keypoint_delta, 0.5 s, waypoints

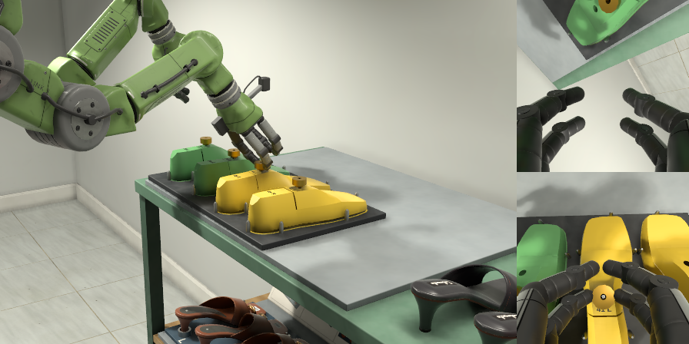R 15 355 1273, 48 82 31, 54 0 -84, 2, tips 18 -11 143, 18 8 144, -18 19 146, -18 -18 147. L -148 271 1553, 40 85 35, -91 40 10, 39, tips 18 28 146, 18 -27 147, -18 -28 147, -18 28 146. Base. Camera 474, 0 29 96, 100 0 0

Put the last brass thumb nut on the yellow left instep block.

R500500500503500497498500504t500513493i500483490m500475489r500525488 L500500500497502501505499500t500500500i500500500m500500500r500500500 B500500500
